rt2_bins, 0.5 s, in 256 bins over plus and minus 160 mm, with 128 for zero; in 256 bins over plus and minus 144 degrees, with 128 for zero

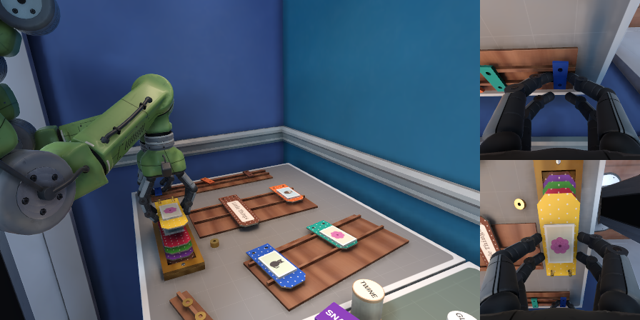R 275 -11 79, 0 0 -100, -99 11 0, 53, tips 18 -34 146, 18 34 147, -18 35 146, -18 -34 147. L 302 273 29, 5 34 -94, -99 17 1, 19, tips 18 17 147, 18 -18 147, -18 -16 146, -18 17 147. Base. Camera 154 -626 386, 43 85 -31, 88 -46 -5

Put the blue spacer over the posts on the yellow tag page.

0 128 128 123 128 128 128 178 128 128 128 128 128 128 128 128 128 128 128 128 128 128 128 128 128 128 249 128 126 128 128 129 128 128 131 127 128 126 127 128 128 128
